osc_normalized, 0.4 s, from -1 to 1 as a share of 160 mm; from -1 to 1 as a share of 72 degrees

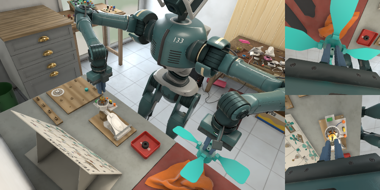R 425 -126 1013, 0 1 -100, -100 -3 0, 12. L 387 414 1076, 0 -1 -100, 2 -100 1, 13. Base. Camera 821 459 1615, -58 -47 -67, -68 73 7

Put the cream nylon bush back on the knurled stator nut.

[0.000, 0.000, -0.201, 0.000, 0.000, 0.000, 1.00, 0.000, 0.000, 0.000, 0.000, 0.000, 0.000, 1.00, 0.000, 0.000, 0.000]
